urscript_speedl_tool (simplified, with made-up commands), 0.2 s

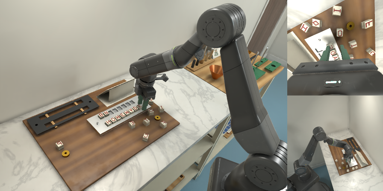R 93 700 791, -1 100 -1, 44 0 -90, 34. Base. Camera 1588, 9 63 77, 99 -14 0

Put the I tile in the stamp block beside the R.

speedl(in_tool([0.257, 0.033, 0.011, -0.01, 0.01, 0.47]), a=5)
rq_move(177)
set_base([0.000, 0.000, 0.00])
